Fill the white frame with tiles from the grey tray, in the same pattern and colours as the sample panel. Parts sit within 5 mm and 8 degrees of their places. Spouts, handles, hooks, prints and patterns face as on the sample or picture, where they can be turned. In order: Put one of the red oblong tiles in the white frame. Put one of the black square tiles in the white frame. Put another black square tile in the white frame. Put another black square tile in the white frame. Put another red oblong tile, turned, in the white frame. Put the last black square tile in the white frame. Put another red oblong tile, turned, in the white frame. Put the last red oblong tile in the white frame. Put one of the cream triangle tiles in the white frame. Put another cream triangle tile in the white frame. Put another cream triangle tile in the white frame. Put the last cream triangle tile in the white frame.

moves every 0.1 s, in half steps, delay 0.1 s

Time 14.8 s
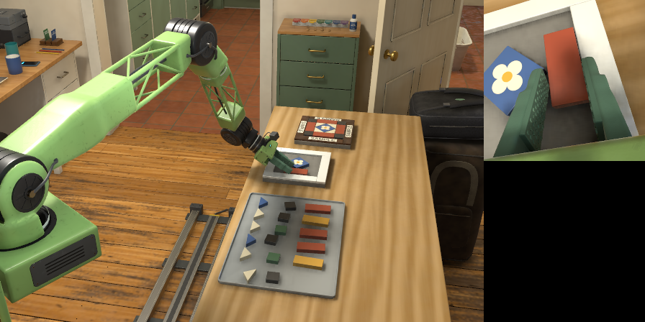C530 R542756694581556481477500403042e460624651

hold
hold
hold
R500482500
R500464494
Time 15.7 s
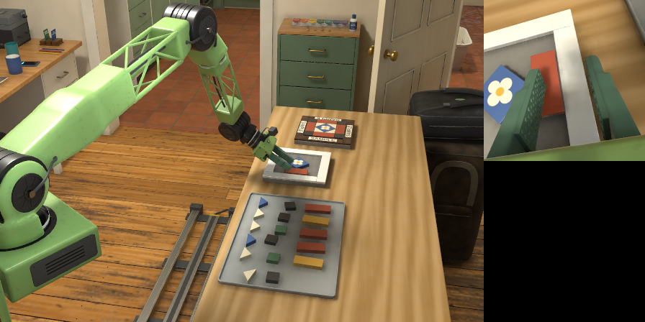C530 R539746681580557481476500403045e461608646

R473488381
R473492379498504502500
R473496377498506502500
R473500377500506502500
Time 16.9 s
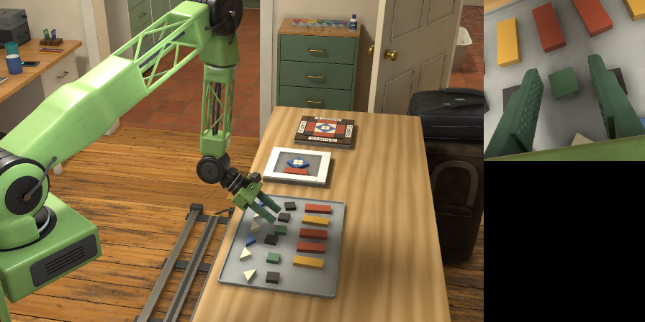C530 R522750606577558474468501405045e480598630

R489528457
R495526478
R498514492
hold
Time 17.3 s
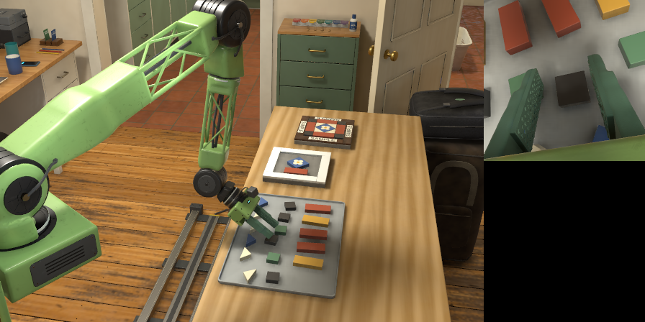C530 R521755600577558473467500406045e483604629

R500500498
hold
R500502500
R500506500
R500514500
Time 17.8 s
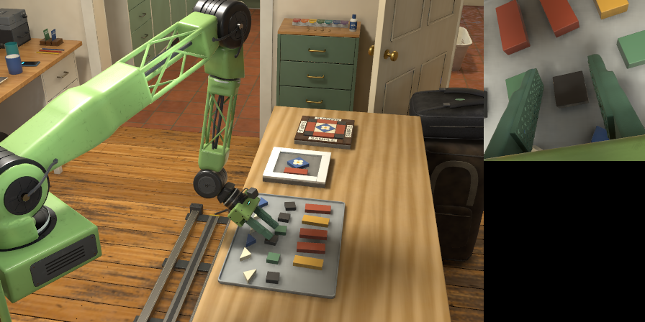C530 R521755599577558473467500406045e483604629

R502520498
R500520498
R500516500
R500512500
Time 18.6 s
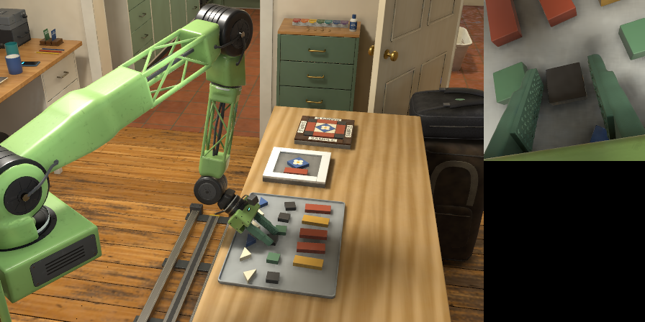C530 R521761599577558473467500406045e484610630

hold
hold
hold
hold
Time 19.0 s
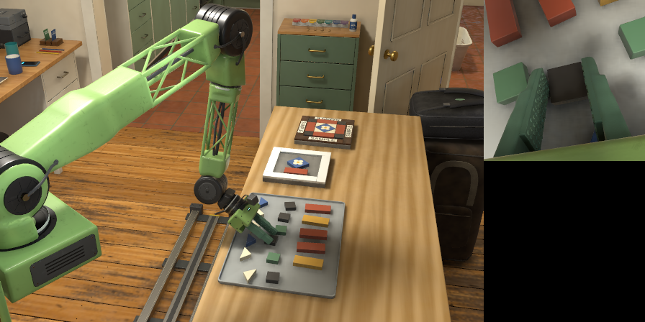C530 R521761599576558472466500406033e484610630

hold
R500500500500500500495
hold
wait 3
R500482500
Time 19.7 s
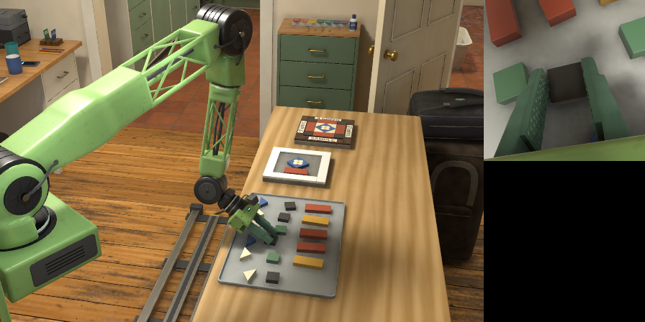C530 R521761599576558472466500406033e484610630

R500464506
R504452534502498500500
R508452570500496500500
R512460597
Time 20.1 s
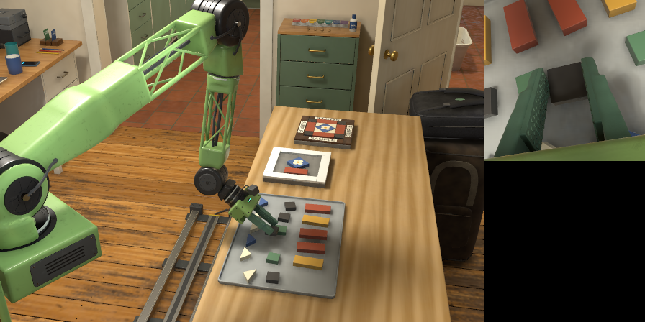C530 R522752607577558473467500405033e479600631

R513468615500496500500
R515478621
R515482621502496500500
R513486623502494500500
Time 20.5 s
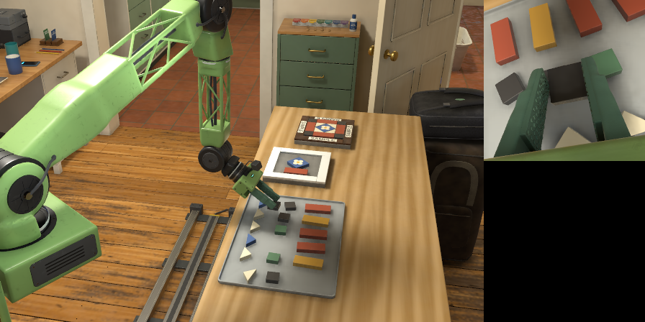C530 R525746632577558475469500405033e468594637

R513490623500494500500
R515494623500494500500
R515498623
R515500623502496500500
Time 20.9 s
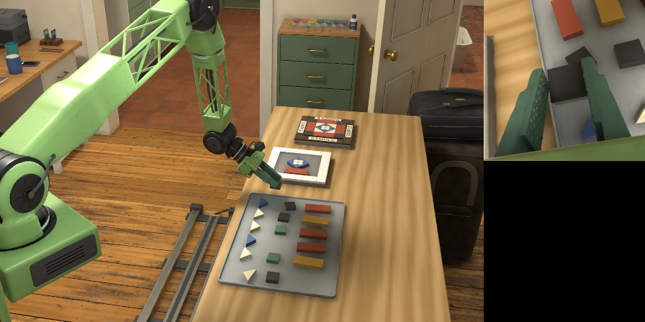C530 R528745659578559477472500404033e461598643

R515502621500494498500
R515510617500494498500
R513514613
R512520595502496500500
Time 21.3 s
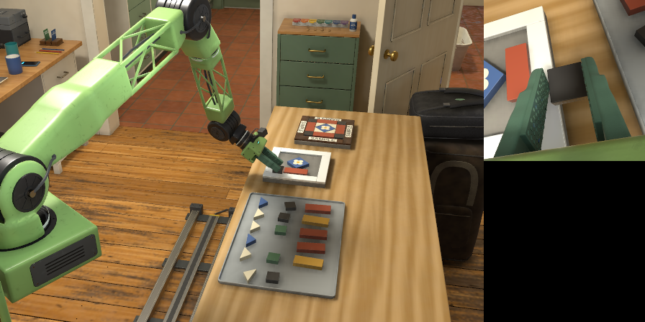C530 R531746685579558479475500403033e455608649

R508526574
R507528546500496500500
R505526524
R502516508
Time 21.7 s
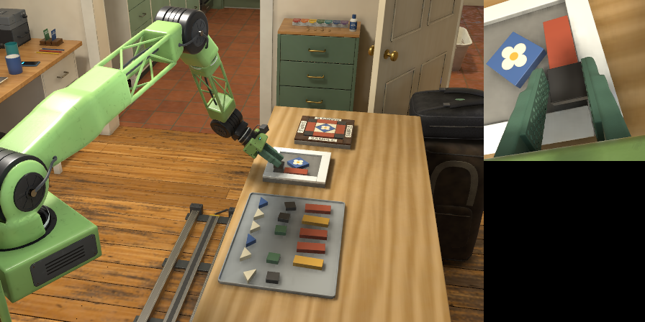C530 R532752696579558481477500403033e454618653

hold
hold
R500500498
hold
hold
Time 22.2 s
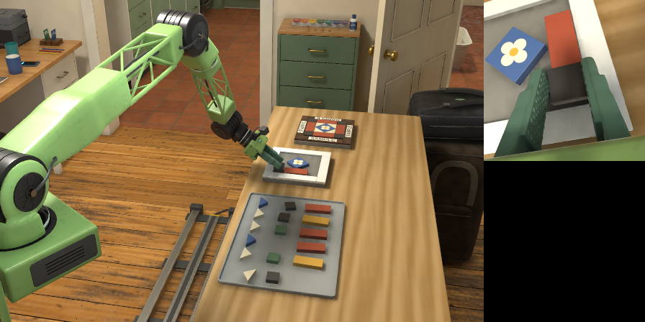C530 R532753696579558481477500403033e454618653

hold
R500502500
R500504500
R500506500
R500508500
R500510500
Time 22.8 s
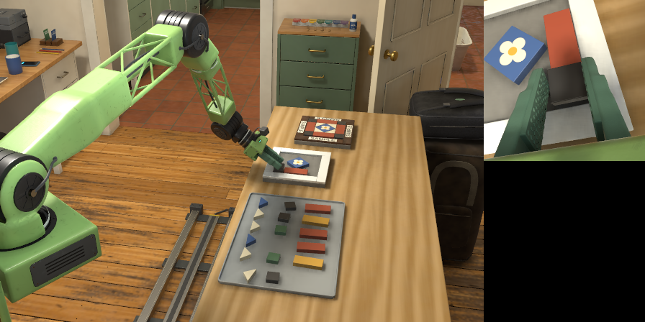C530 R532754696579558481477500403033e454619653

R500510500
R500508500
R500508500
R498510500
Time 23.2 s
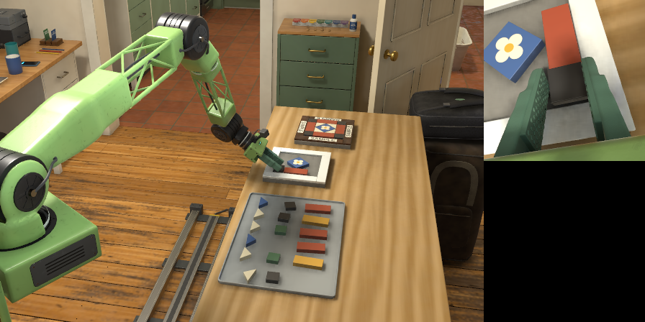C530 R532755696579558481477500403033e454621653

R498508500
R498504500
hold
hold
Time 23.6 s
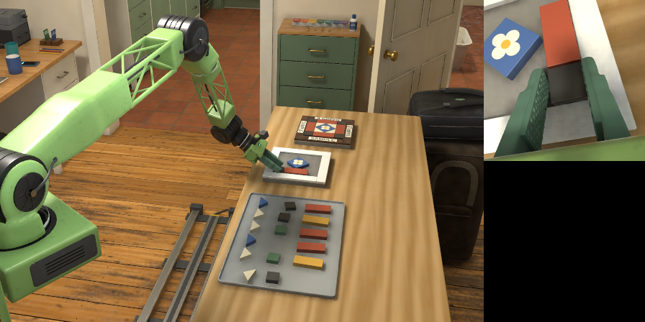C530 R532757696579558481477500403033e454622653

R500502500500500500510
R500502500500500500506
hold
hold
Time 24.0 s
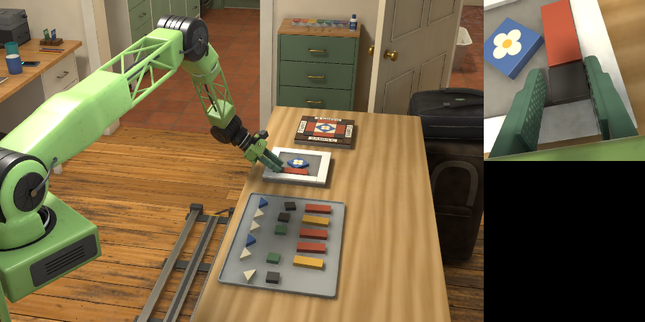C530 R532757696579558481477500403039e454622654

R500504498
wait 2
R500486498
R500466492
R498452462
R494454426502500500506
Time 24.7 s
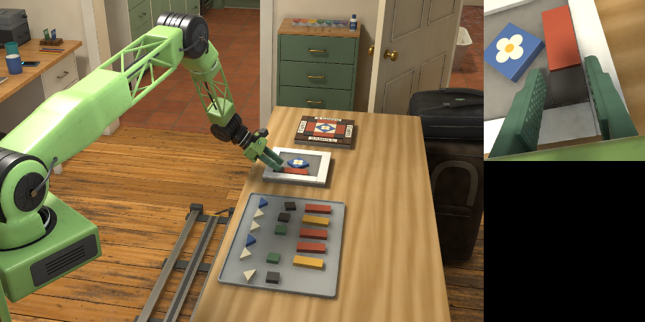C530 R532752695579558481477500403039e454615652

R492462398
R491472384500500500500
R489482378498500500500
R489488376498500500500
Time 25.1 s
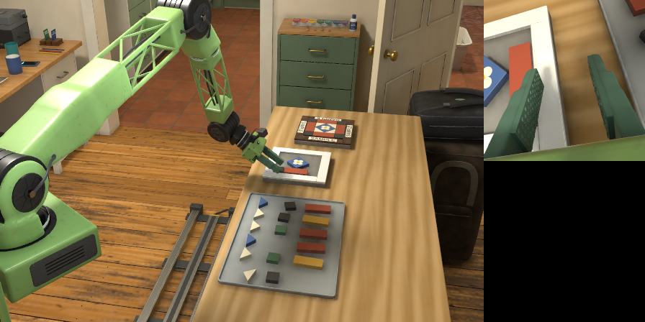C530 R530745673580558483478501402045e459599645

R489490374
R491494374500500500500
R491496374
R489500374498500500500
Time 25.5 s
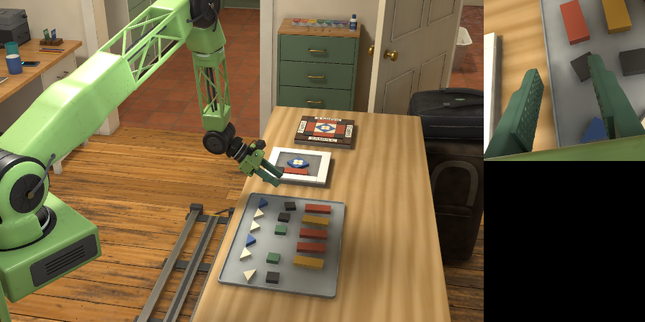C530 R528743646580558483479501402045e466592637

R489500374
R491502374498500498500
R491504376500498498500
R491506376
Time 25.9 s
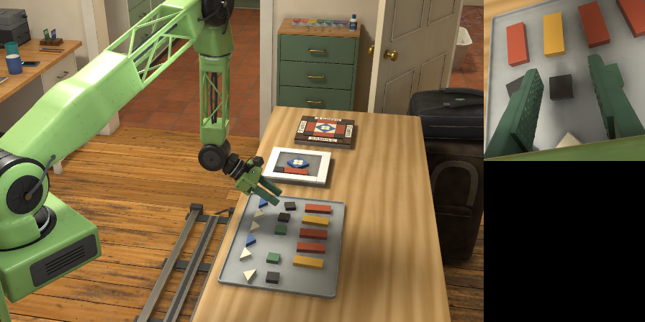C530 R525743619580557484480500402045e477591629

R491506376
R489510376498500500500
R489514376
R491516376
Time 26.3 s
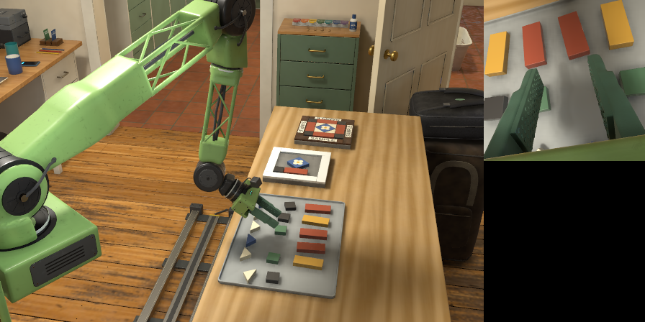C530 R523744592581557484481500402045e492596618

R491520380500500498500
R490524388500498498500
R493528406
R494530424
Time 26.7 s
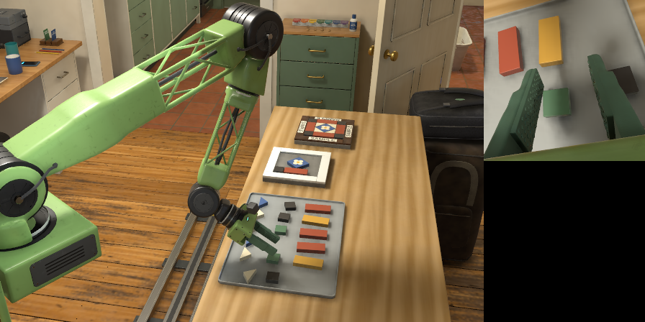C530 R521749567581557485482500402045e509609604

R495530452
R499528476
R500516492
hold
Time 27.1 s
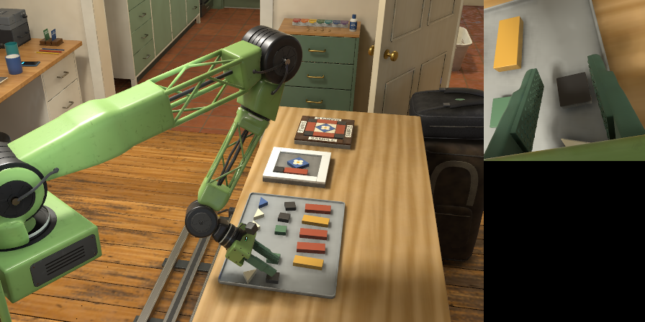C530 R520755558581557485482500402045e515618600

hold
R500500500
R500502500
R500512500
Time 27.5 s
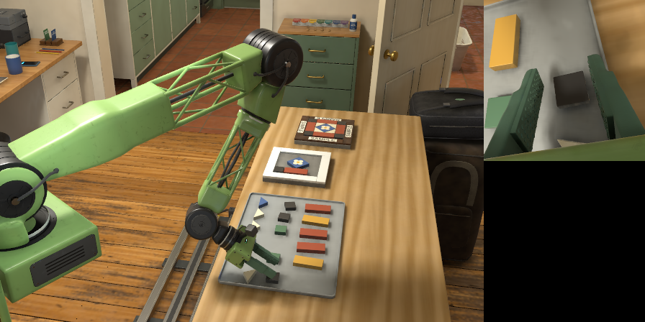C530 R520755558581556485482500402045e515618600

R500522500
R502524498
R500520498
R500512500
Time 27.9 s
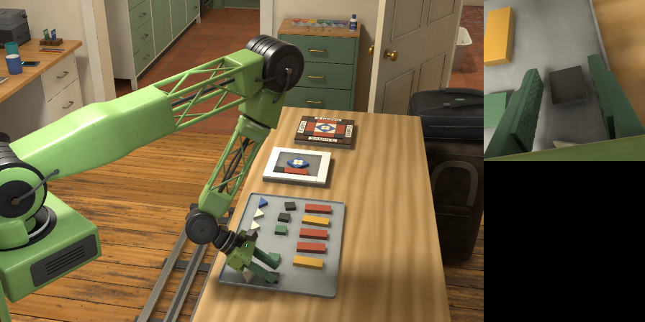C530 R520760557581556485482500402045e516623600

hold
hold
R500500500500500500484
hold
hold
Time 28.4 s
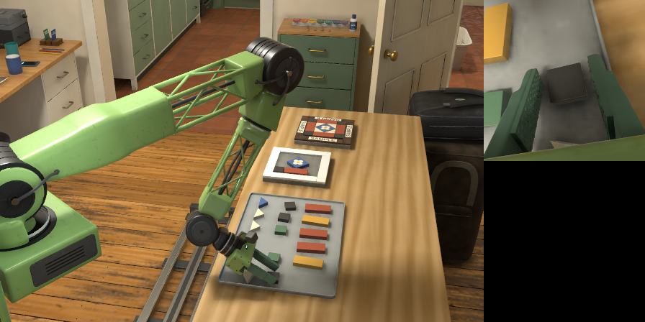C530 R520760557581556485482500402043e516624600

hold
hold
hold
R500500500500500500495
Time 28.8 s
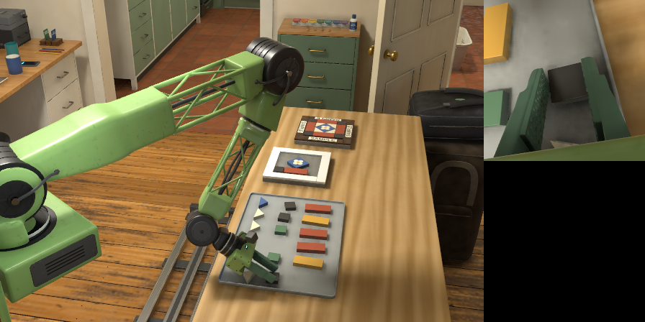C530 R520760557581556485482500402033e516624600

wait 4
R500500502
hold
hold
hold
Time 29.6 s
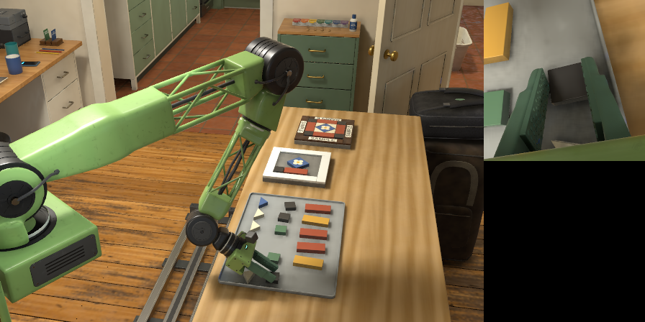C530 R520760558581556485482500402033e516624600

R500482500
R502462506
R510450533
R520452567
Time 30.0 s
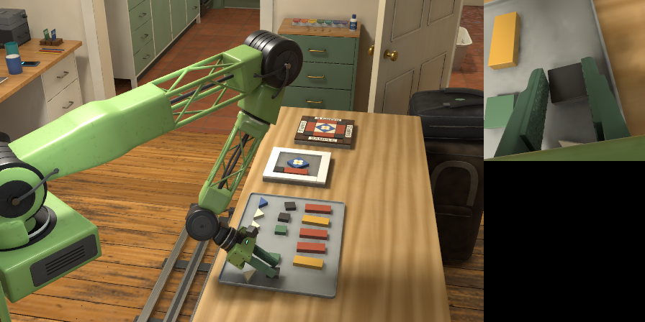C530 R521754560581556485482500402033e513615601

R529458594500502500500
R534468610
R535476616
R535480618500500500500
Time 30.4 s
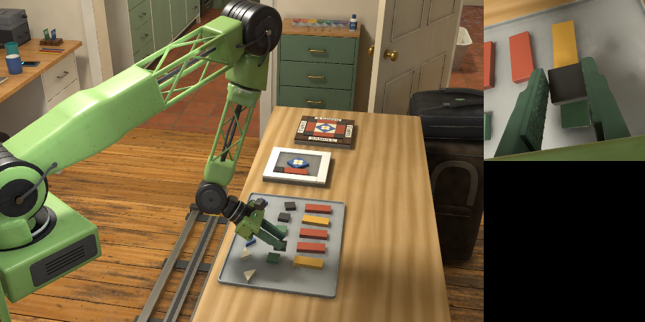C530 R528747583581556484481500402033e498599612

R537484618
R537488618500502500500
R537490618
R535492618
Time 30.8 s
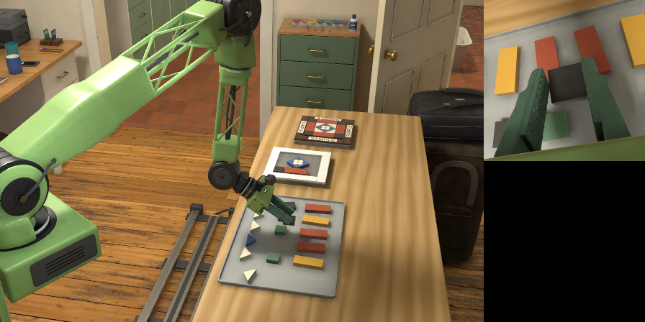C530 R536744609581556483479500402033e487592621

R535494618
R537494618
R537496620500500500500
R537498618
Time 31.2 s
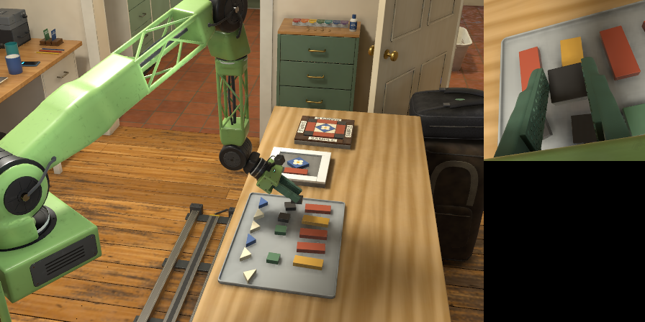C530 R544742635581556482479499402033e479593628

R537502618502500500500
R537504616502500500500
R537506618
R537510618500500500500
